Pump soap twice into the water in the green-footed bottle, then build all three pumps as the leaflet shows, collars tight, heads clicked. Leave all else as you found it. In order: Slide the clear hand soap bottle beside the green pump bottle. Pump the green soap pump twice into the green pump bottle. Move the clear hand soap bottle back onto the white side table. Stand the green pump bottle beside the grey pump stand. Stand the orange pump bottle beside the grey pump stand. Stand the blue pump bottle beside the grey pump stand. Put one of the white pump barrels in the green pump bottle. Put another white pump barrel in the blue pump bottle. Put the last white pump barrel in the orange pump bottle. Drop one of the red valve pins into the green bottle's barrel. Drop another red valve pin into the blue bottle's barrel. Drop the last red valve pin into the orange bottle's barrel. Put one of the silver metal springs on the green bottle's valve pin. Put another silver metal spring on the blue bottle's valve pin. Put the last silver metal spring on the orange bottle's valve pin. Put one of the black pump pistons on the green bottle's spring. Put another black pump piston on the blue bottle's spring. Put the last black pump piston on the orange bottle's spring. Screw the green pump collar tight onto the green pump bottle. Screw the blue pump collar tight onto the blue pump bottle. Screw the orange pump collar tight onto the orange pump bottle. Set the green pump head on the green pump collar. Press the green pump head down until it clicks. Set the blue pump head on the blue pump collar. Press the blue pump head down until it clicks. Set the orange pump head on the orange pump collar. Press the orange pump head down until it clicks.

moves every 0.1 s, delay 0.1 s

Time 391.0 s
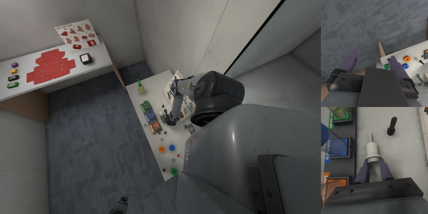C566 R503765342469582549584500554030e527635343 L448693186500600500518500598094e535650165 E420566

R500500500500500500496
hold
hold
R500488500
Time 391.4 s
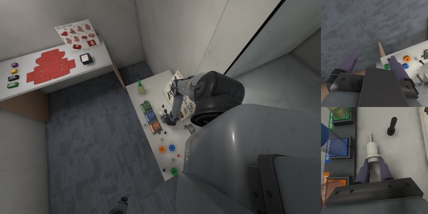C566 R503765342469582549584500554030e527635343 L448693186500600500518500598094e535650165 E420566

R500476502499501500500
R500470509497505498500
R501469513494509497500
R499471517492512497500
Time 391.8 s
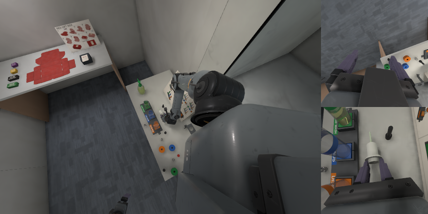C566 R504754344473584547587500549030e529624355 L448693186500600500518500598094e535650165 E420566

R499474520490514496500
R499478520489515497500
R499482520489515498500
R500486519488514498500
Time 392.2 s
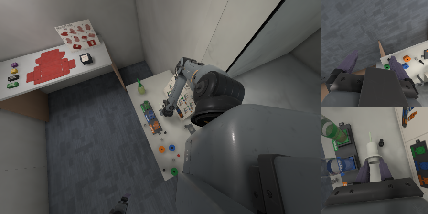C566 R503744351485591540595502532030e535614364 L448693186500600500518500598094e535650165 E420566

R499487520488515499500
R499486520489515499500
R499486520489515499500
R498487520488515500500
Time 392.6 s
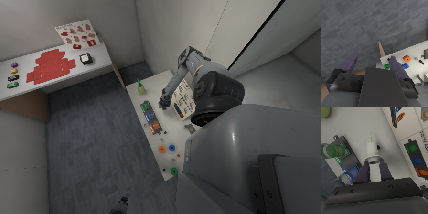C566 R503738360494597525599504509030e538604369 L448693186500600500518500598094e535650165 E420566

R497487520488514501500
R497486519489514501500
R497486519489515502500
R497485519489515503500
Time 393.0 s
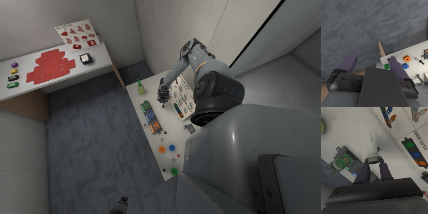C566 R502731370497600507598504483030e541594373 L448693186500600500518500598094e535650165 E420566

R497485520489514503500
R496486520489514504500
R496486520490515505500
R496485520490515506500
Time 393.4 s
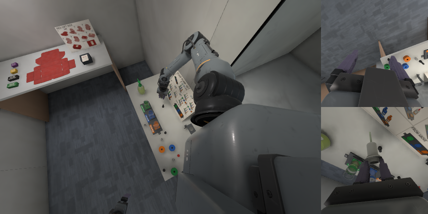C566 R500725378492599493593505463030e542590374 L448693186500600500518500598094e535650165 E420566

R495485521490514507500
R495485521491514507500
R495485520491515507500
R494485520491515508500
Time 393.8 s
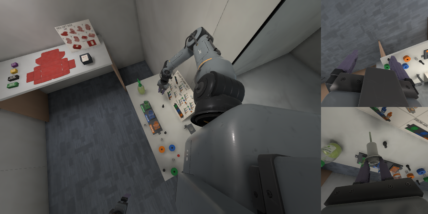C566 R498718387479596481581506442030e545586375 L448693186500600500518500598094e535650165 E420566

R495485521492514508500
R495484521491514508500
R494484521491515508500
R495485521491515507500
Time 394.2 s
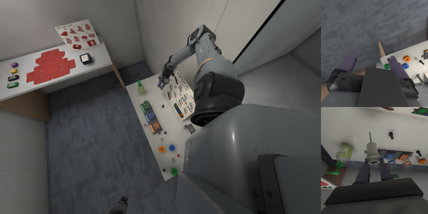C566 R496710397461588474563505423030e547584375 L448693186500600500518500598094e535650165 E420566

R495485521491514507500
R497486520493512507500
R499487517495510506500
R499493509497506503500
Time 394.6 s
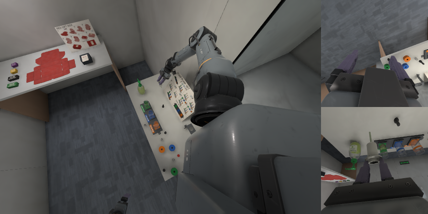C566 R494705405448581473548501412030e548586374 L448693186500600500518500598094e535650165 E420566

R498499502
R498503498
hold
R499501499
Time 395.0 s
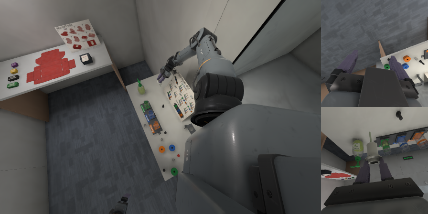C566 R493703407445579474543500410030e549587374 L448693186500600500518500598094e535650165 E420566

hold
R500500500
hold
R499500499
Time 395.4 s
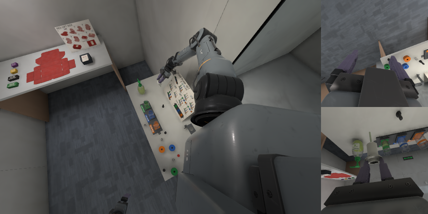C566 R493703407445579474543500410030e549587374 L448693186500600500518500598094e535650165 E420566

R493501492
R485501484
R479502478
R476502475
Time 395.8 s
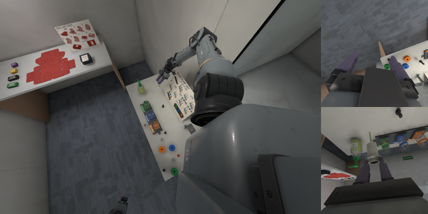C566 R489704402445579474543500410030e548585375 L448693186500600500518500598094e535650165 E420566

R474503472
R474503472
R474503472
R474502472
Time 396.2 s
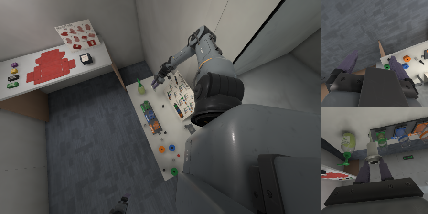C566 R479705392445579474543500410030e547585375 L448693186500600500518500598094e535650165 E420566

R474502472
R474503473e490506500
R474503473e490507499
R475502474
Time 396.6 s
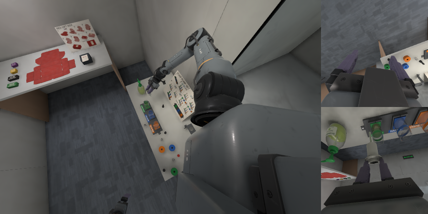C566 R467706379445579474543500410030e544588375 L448693186500600500518500598094e535650165 E420566

R480504477
R484506481
R490512488
R495519494
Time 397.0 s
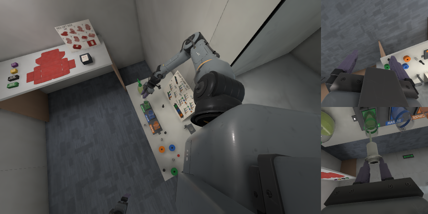C566 R458708369445579474543500410030e541592373 L448693186500600500518500598094e535650165 E420566

R500526498
R504530501
R506530502
R505528502
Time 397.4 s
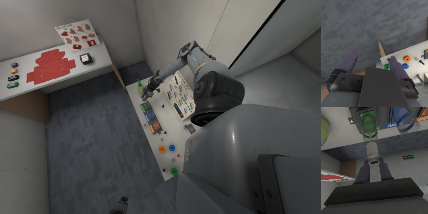C566 R457719368445579474543500410030e538601370 L448693186500600500518500598094e535650165 E420566

R503524502
R503519501
R502512502
R501507501
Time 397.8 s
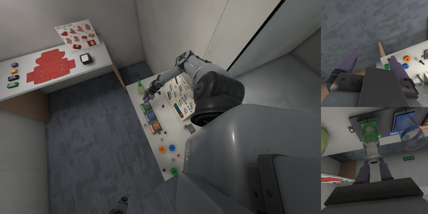C566 R459730368445579474543500410030e535610366 L448693186500600500518500598094e535650165 E420566

R498504500
R496502498499500501500
R497501499498500504500
R500502500497500507500
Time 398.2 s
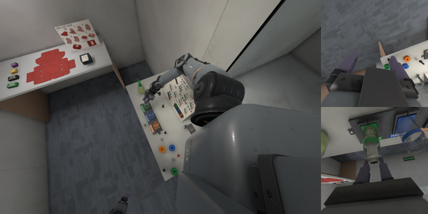C566 R458732368444579473543500410030e534612364 L448693186500600500518500598094e535650165 E420566

R502503501497500508500
R502502501497500507500
R502501500498500505500
R501501500
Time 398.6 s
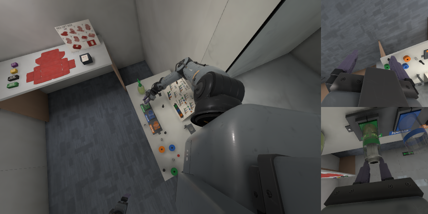C566 R459733369436570470543500410030e535617361 L448693186500600500518500598094e535650165 E420566

R500502500
hold
hold
hold
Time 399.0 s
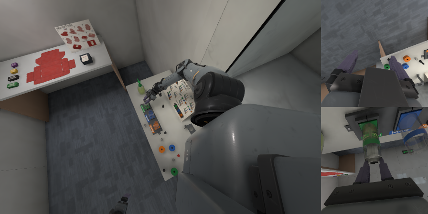C566 R459733369435569469543500410030e535618361 L448693186500600500518500598094e535650165 E420566

hold
hold
R500501500500500500514
hold
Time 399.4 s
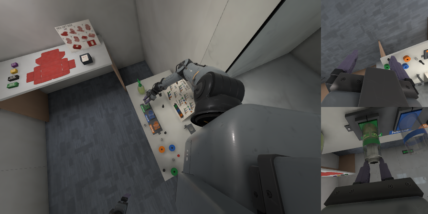C566 R459733369435569469543500410030e535618361 L448693186500600500518500598094e535650165 E420566

hold
hold
hold
hold
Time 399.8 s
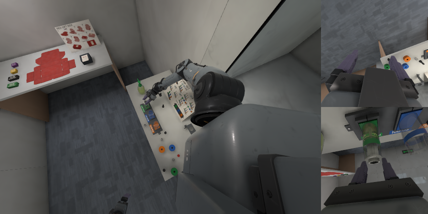C566 R459733369435569469543500410044e535618360 L448693186500600500518500598094e535650165 E420566

hold
hold
R501491499
R502482498500500499503
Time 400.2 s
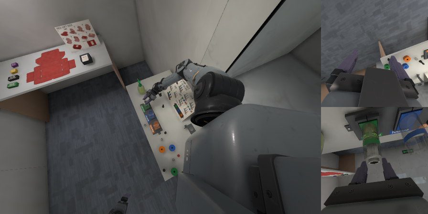C566 R459733369435569469543500410044e535618360 L448693186500600500518500598094e535650165 E420566

R507481496501500499500
R512485491501499498500
R519492485501499497500
R523498482502498496500
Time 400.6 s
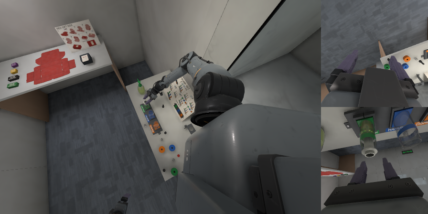C566 R462726366437571470543500410047e541609366 L448693186500600500518500598094e535650165 E420566

R531502476503498495500e510483508
R537502472504498495500
R540502470504498494500
R541502468504497493500
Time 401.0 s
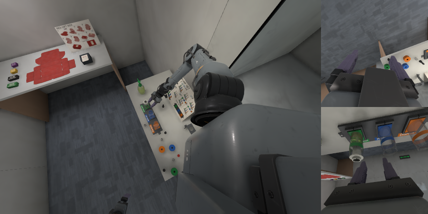C566 R475725356442577472546502411047e546601370 L448693186500600500518500598094e535650165 E420566

R541502467504497493500
R542502468504497494500
R542502468504497494500
R541502469504498493500
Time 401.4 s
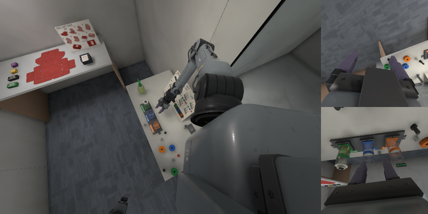C566 R496726340453585475550502414047e551596371 L448693186500600500518500598094e535650165 E420566

R541502469504498493500
R542502468504497493500
R542502468504497494500
R541502468504498494500
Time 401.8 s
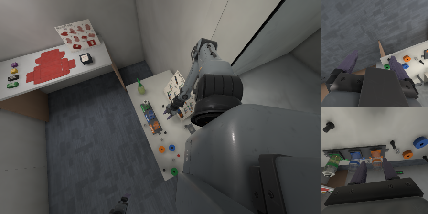C566 R512727328462590479553502415047e554595371 L448693186500600500518500598094e535650165 E420566

R542502468505498493500
R541502469505497493500
R542502469504497493500e507514492
R542502468504498494500e508516490
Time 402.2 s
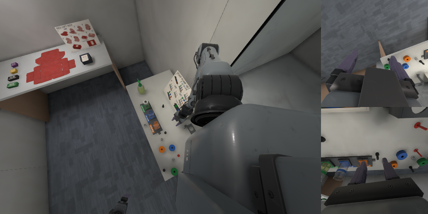C566 R531728314472595484557503418047e558599368 L448693186500600500518500598094e535650165 E420566

R541501468504498494500
R542501468504498493500
R542502469504497493500
R542502468504497493500
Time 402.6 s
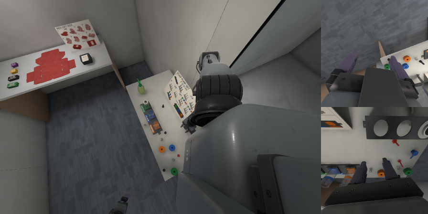C566 R550729299482598489560502420047e562607363 L448693186500600500518500598094e535650165 E420566

R542501468505498493500
R541501469505498494500
R539501471504498494500
R534500475504498495500
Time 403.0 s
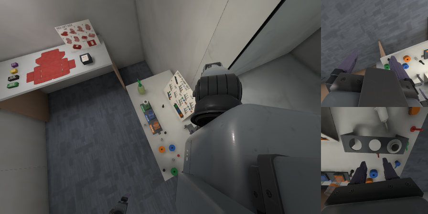C566 R568729285493600495563501422047e570617353 L448693186500600500518500598094e535650165 E420566

R526499481503498496500
R519498487502499497500e505509488
R509500494
R501502498
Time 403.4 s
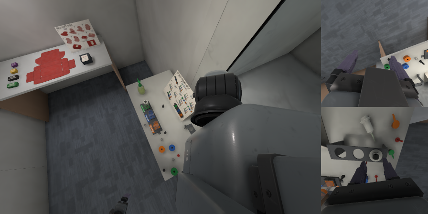C566 R580729276499600500565500424047e575623345 L448693186500600500518500598094e535650165 E420566

hold
R500501500
hold
R500500500
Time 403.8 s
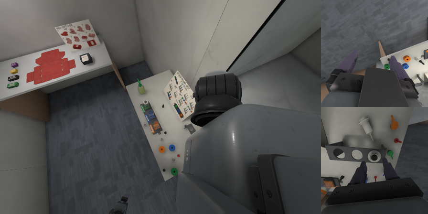C566 R581730276500600500565500424047e575623344 L448693186500600500518500598094e535650165 E420566

R499502500500500499496
R500511501
R500519501
R500521500500500500496
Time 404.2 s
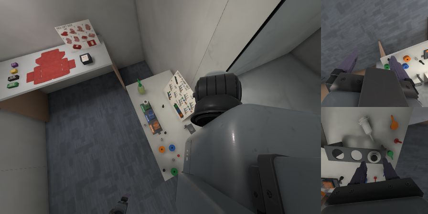C566 R581732276500600500565500424043e575624343 L448693186500600500518500598094e535650165 E420566

R500519500
R500516500
R500512501
R500507500
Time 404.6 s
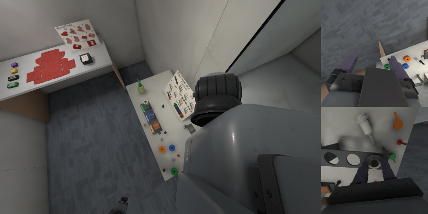C566 R581741276500600500565500424039e575627340 L448693186500600500518500598094e535650165 E420566

hold
hold
R500500500500500500496
hold
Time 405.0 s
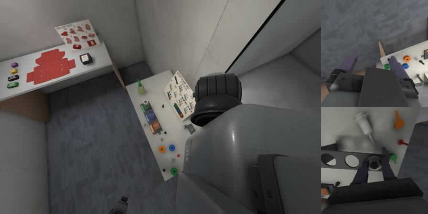C566 R581742276500600500565500424039e575628340 L448693186500600500518500598094e535650165 E420566

hold
hold
R501499500500500500496
hold
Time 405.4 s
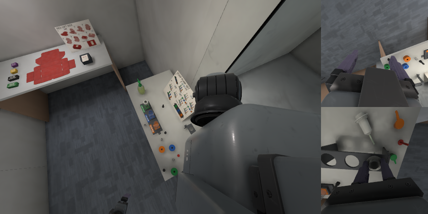C566 R581742276500600500565500424031e575627340 L448693186500600500518500598094e535650165 E420566

R500500501500500500496
hold
hold
hold
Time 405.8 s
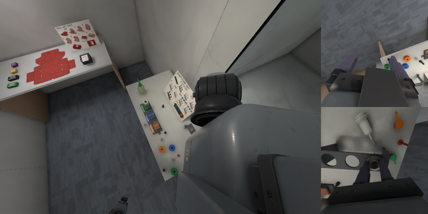C566 R581742276500600500565500424029e575627340 L448693186500600500518500598094e535650165 E420566

R500489500500500500496
R500476500
R501467500
R500462500
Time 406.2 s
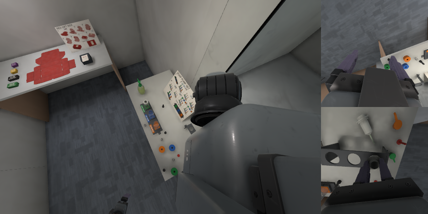C566 R581737276501600500565500424029e575625342 L448693186500600500518500598094e535650165 E420566

R499460499
R500461500e502490508
R498468502
R493475504
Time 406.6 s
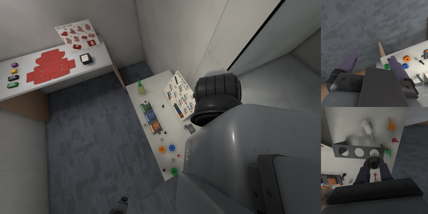C566 R581719276501600500565499424029e576620347 L448693186500600500518500598094e535650165 E420566

R487484507
R480491511
R471496518501500499500
R464498522
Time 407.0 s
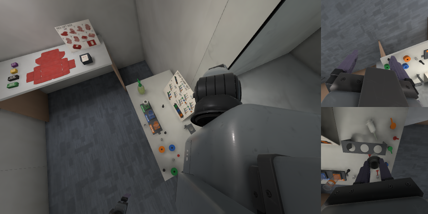C566 R576711279501600500565500424029e575616351 L448693186500600500518500598094e535650165 E420566

R459498525501500499500
R457497526
R458497525500500499500
R460498524501500498500
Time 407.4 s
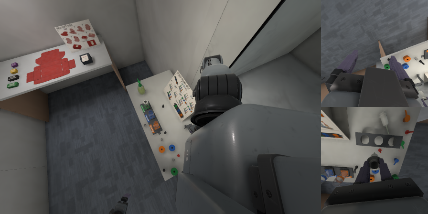C566 R558710290502600502565500424029e565608362 L448693186500600500518500598094e535650165 E420566

R462498523
R463498523
R463498525500499498500
R460498526501500498500
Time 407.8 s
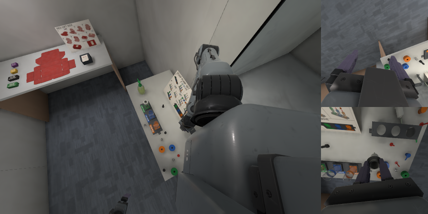C566 R540709301503600503565500424029e557599369 L448693186500600500518500598094e535650165 E420566

R457498528502500498500
R457497528501500497500
R456497528501500497500e479506501
R456498528502500498500
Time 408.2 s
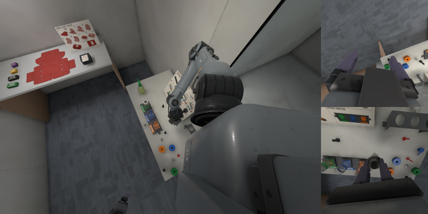C566 R519708315506600504565499424029e547600370 L448693186500600500518500598094e535650165 E420566

R455498528
R456498528501500498500
R455497528501500498500
R454497527502500499500
